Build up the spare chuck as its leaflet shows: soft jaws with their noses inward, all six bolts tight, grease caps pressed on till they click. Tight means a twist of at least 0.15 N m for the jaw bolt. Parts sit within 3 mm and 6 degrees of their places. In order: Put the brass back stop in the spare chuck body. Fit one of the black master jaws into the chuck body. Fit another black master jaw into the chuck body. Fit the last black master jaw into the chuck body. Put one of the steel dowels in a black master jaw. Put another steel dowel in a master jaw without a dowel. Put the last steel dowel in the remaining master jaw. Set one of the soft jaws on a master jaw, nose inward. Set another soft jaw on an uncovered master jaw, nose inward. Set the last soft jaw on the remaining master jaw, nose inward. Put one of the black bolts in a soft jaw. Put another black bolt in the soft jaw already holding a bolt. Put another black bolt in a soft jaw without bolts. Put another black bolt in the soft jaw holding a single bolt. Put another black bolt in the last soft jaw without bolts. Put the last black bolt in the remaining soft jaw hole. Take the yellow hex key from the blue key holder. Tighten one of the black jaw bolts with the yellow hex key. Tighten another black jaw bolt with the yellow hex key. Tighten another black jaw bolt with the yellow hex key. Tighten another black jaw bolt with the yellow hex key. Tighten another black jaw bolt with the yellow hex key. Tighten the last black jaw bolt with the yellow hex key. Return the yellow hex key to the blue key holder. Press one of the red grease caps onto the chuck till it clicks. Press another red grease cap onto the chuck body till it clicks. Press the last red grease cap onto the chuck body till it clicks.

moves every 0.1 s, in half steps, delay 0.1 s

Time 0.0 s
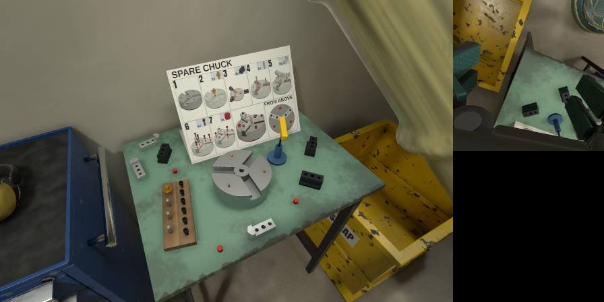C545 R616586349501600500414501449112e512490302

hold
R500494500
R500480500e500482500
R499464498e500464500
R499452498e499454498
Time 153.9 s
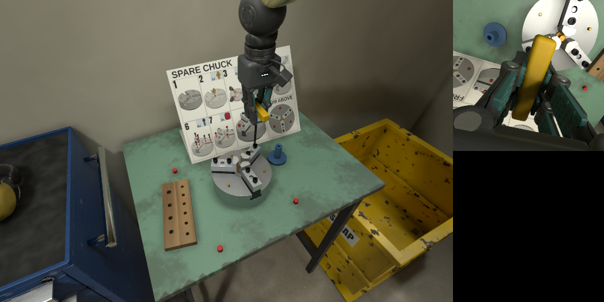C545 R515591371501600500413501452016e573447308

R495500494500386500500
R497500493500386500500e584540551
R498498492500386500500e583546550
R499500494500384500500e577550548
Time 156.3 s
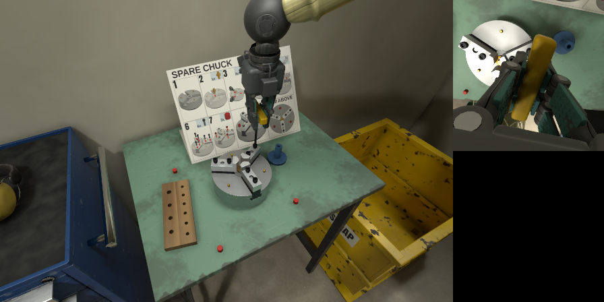C545 R517593368500600500599500515016e622482339

R490500498500610500500e454450473
R491500500500614500500e450452473
R492500502498616501500
R495500503499618503500
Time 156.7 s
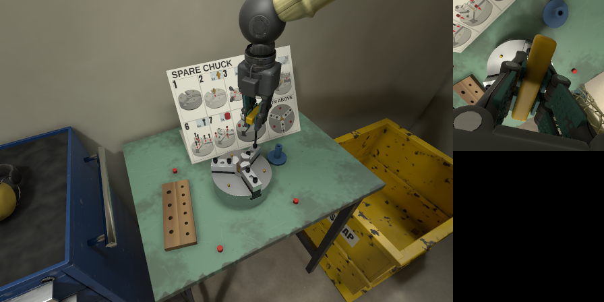C545 R515593368501600501577499436016e612472334

R495500504499618503500
R495500504500618500500e434450462
R498500505499618498500
R500500504498618501500
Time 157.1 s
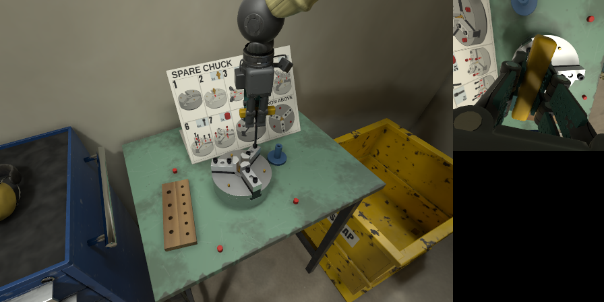C545 R515593369501600500499500400016e598461326

R502500504500618500500
R504500503499618498500
R504500503497618499500e418470452
R505500502497618499500
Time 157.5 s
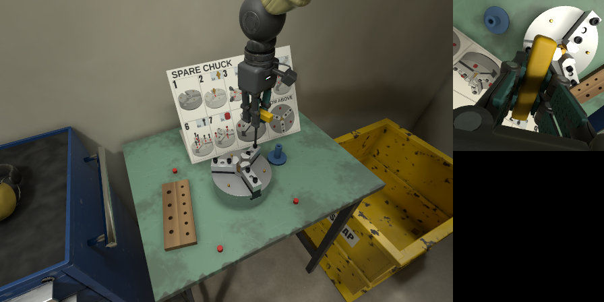C545 R515593371500600499421499439016e582451315

R506500499497618499500e416480453
R507502497497616499500
R506502495497616499500
R506502495497618499500e414494452
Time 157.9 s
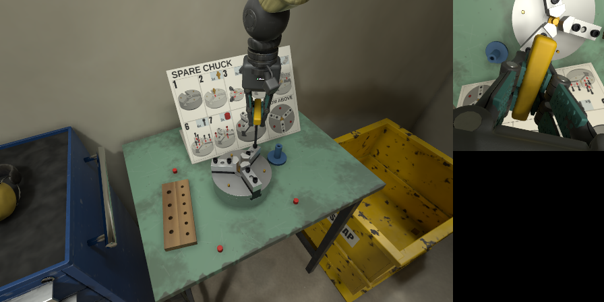C545 R517593371499600499403499523016e565446305

R506502493497618499500e412498453
R505502491499618498500e409502452
R504502489499618498500e406510449
R502502490499618498500e403518448
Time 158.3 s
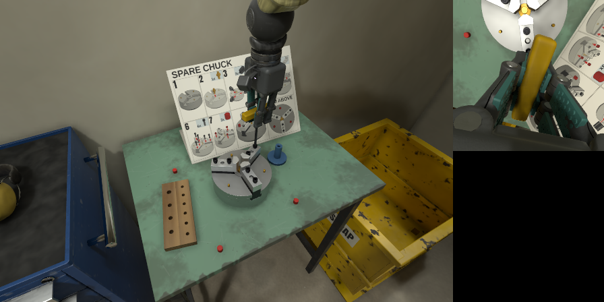C545 R518593370498600499457500590016e547445295

R500502491497616499500e401524449
R499496494498574496500e429518462
R501486497498516496500
R503484501499456498500
